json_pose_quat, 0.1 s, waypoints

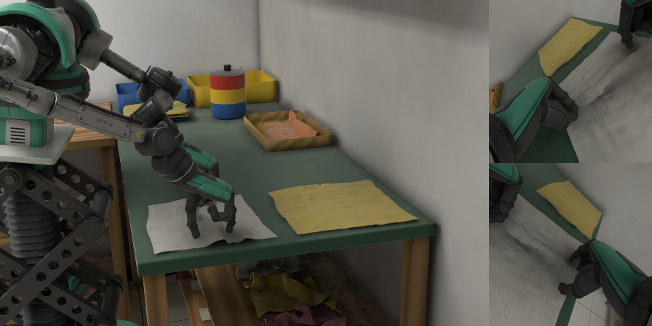R 402 -358 25, -2 4 -100, 97 25 -1, 33, tips 15 14 125, 15 80 126, 6 43 74, -10 41 66, -21 40 59. L 386 -177 14, 1 -5 -100, -100 2 -1, 0, tips 15 -34 123, 21 -44 124, 4 -49 124, -13 -47 122, -28 -49 109. Base. Camera 384 -1512 533, 7 95 -31, 100 -9 -4
{"right": {"position": [0.402, -0.358, 0.025], "rotation": [0.019, -0.611, -0.791, -0.009], "gripper": 0.033, "thumb": [0.015, 0.014, 0.125], "index": [0.015, 0.080, 0.126], "middle": [0.006, 0.043, 0.074], "ring": [-0.010, 0.041, 0.066], "little": [-0.021, 0.040, 0.059]}, "left": {"position": [0.386, -0.177, 0.014], "rotation": [0.014, 0.700, -0.714, 0.019], "gripper": 0.000, "thumb": [0.015, -0.034, 0.123], "index": [0.021, -0.044, 0.124], "middle": [0.004, -0.049, 0.124], "ring": [-0.013, -0.047, 0.122], "little": [-0.028, -0.049, 0.109]}, "base": [0.000, 0.000, 0.000]}

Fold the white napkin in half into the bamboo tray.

{"right": {"position": [0.402, -0.359, 0.023], "gripper": 0.027, "thumb": [0.015, 0.016, 0.124], "index": [0.015, 0.077, 0.125], "middle": [0.006, 0.043, 0.075], "little": [-0.021, 0.039, 0.059]}, "left": {"position": [0.386, -0.177, 0.012], "rotation": [0.010, 0.700, -0.713, 0.019], "thumb": [0.015, -0.040, 0.122], "index": [0.020, -0.041, 0.123], "middle": [0.004, -0.048, 0.124]}}
